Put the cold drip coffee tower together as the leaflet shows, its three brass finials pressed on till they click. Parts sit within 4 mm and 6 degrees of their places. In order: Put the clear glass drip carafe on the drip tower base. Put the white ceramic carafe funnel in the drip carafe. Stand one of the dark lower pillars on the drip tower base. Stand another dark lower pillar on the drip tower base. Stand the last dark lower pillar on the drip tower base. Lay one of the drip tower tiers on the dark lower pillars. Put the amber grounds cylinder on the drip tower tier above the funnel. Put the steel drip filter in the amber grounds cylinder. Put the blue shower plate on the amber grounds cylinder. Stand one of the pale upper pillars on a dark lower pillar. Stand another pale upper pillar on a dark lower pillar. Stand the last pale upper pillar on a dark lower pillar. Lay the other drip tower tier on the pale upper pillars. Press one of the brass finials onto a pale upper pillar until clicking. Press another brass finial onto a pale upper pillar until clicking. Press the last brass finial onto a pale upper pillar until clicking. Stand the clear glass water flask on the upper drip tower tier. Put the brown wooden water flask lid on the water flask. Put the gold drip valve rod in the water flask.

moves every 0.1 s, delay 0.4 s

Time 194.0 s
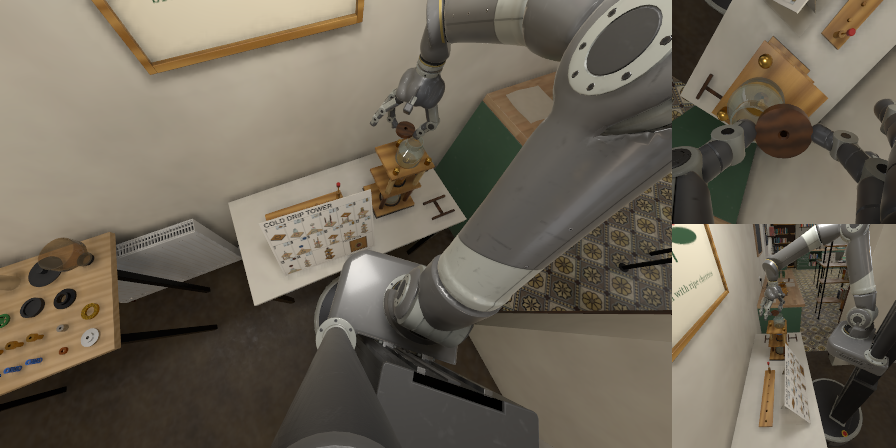C569 R553634380500600501416500554052t500461676i530595676m500536678r470594676e555525289 E517569

R500500500
hold
hold
hold
R500501500
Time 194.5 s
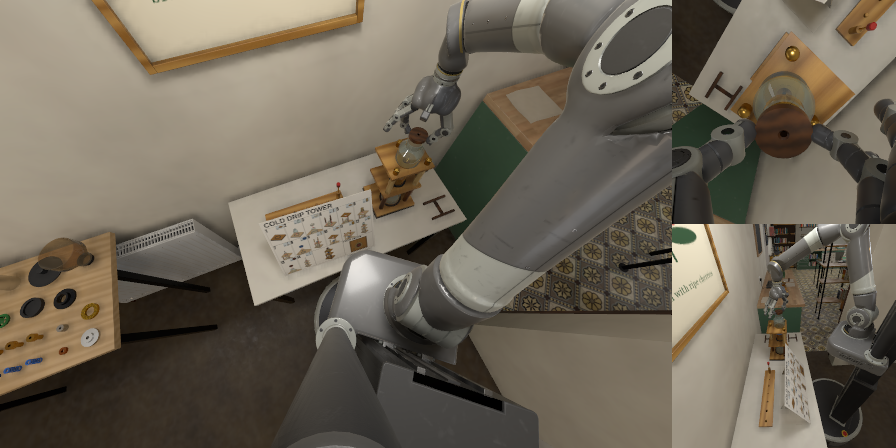C569 R561637378500600500416500554052t500461676i530595676m500536678r470594676e557525288 E517569

R500503500
R500505500
R500505500
R500504500
R500504500
R500505500
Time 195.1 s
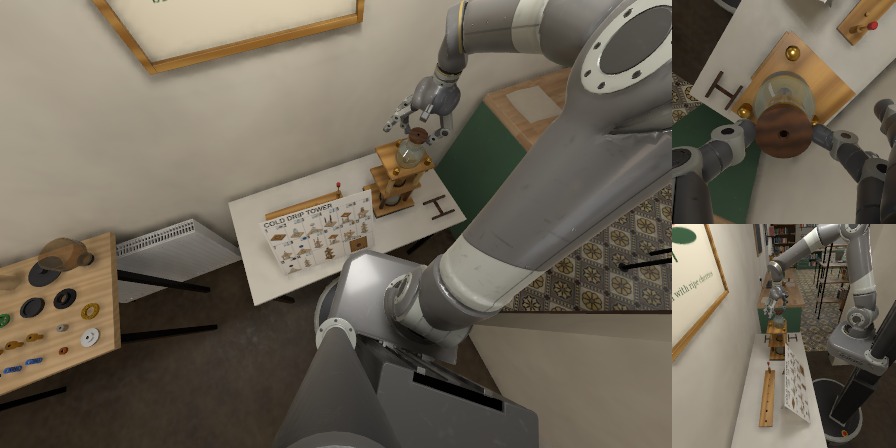C569 R561638378500600500416500554052t500461676i530595676m500536678r470594676e558526289 E517569

R500505500
R500504500
R500503500
R500502500
hold
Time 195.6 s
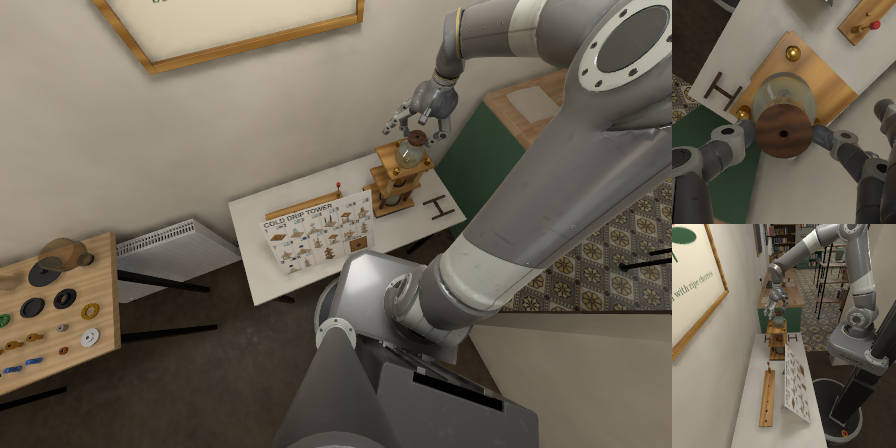C569 R561641378500600500416500554052t500461676i530595676m500536678r470594676e558526290 E517569

hold
R500500500t500506499m500491498
Rt500500501m500499500
Rt500498500m500501500
R500500500t500497500m500502500
Rt500496499m500503500
R500499500t500492500i500509496m500508500r500509496
R500492500t500494500i500519490r500519490
R499483500i500520488r500517490
R493472499i500516489r500516489
